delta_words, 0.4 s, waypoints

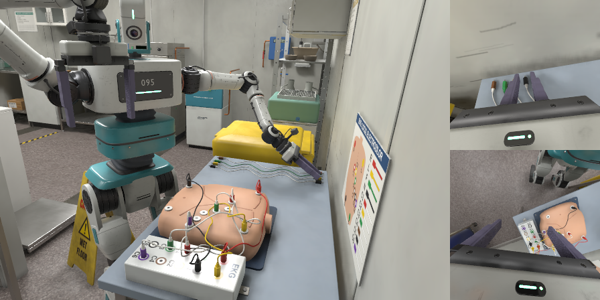R -282 165 662, 0 100 0, 74 0 68, 128. L 408 497 1115, 78 57 -26, -32 0 -95, 30. Base. Camera 538, 1 34 94, 100 -3 0

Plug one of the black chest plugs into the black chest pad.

R left 1 L right 5 down 24 near 2 tipaway 0 B500500500
